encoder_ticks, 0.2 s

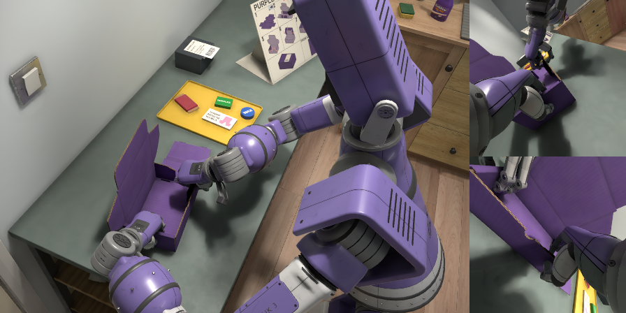R joints 54 20 -66 116 0 -107 49, 424 -46 52, 4 -34 -94, 99 11 0, 4, tips 18 33 105, 19 61 106, 6 45 63, -10 43 56. L joints 54 45 -43 88 100 -68 -71, 455 142 45, 3 -21 -98, -1 98 -21, 3, tips 17 -42 121, 23 -60 126, 5 -59 124, -10 -43 56. Torso joints 486. Base. Camera 154 612 994, 16 -64 -75, -94 -33 8
2666,2274,1298,3366,2043,834,2610,4,18,33,105,19,61,106,6,45,63,-10,43,56,2661,2558,1558,3053,3182,1271,1241,3,17,-42,121,23,-60,126,5,-59,124,-10,-43,56,486,0,0,2048

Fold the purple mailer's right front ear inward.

2665,2273,1298,3364,2043,835,2611,0,18,37,104,19,59,105,6,45,63,-10,44,56,2660,2557,1557,3049,3182,1272,1240,0,19,-64,110,21,-45,120,5,-47,118,-10,-43,55,487,0,0,2048
